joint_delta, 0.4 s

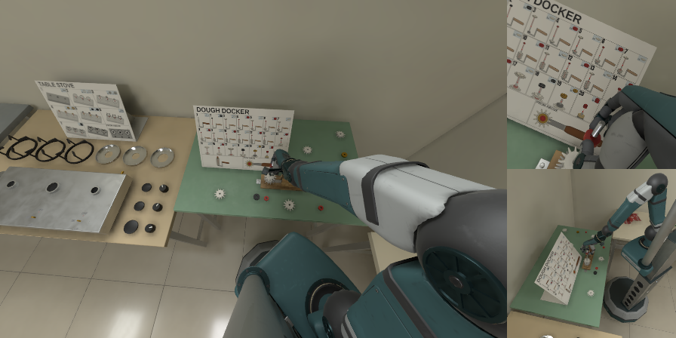R joints -62 14 136 -11 30, 251 426 156, -20 26 -94, 78 62 0, 8, tips 18 30 106, 18 62 108, 6 45 63. Torso joints 691. Base. Head 50 62. Camera -19 221 763, 30 36 -88, 76 -65 0

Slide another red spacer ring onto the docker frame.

R499608502390501492t500504498i501494497m500500500 B500500500
